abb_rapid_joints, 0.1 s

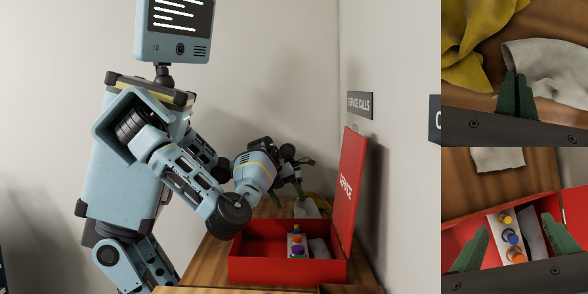R joints 62 21 -54 115 31 -100 -17, 480 -65 914, 43 13 -89, 89 -20 41, 71. L joints 52 14 -15 82 28 -95 5, 582 234 823, 22 -17 -96, -18 -98 13, 3. Torso joints 461. Base. Camera 285 -1179 1285, -2 99 -16, 100 1 -6
T_ROB_R: MoveAbsJ [62.4,21.2,-54.4,115.5,30.6,-99.8,-16.7], vmax, fine, tool0;
T_ROB_R: g_MoveTo 70.9;
T_ROB_L: MoveAbsJ [52.3,14.3,-14.9,82.1,28.0,-95.4,5.4], vmax, fine, tool0;
T_ROB_L: g_MoveTo 2.8;
Set_torso [460.6];
Set_base [0.0,0.0,0.0];

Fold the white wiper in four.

T_ROB_L: MoveAbsJ [53.3,14.4,-14.4,83.3,28.7,-97.5,5.9], vmax, fine, tool0;
T_ROB_L: g_MoveTo 5.7;
Set_base [0.0,-0.1,0.0];
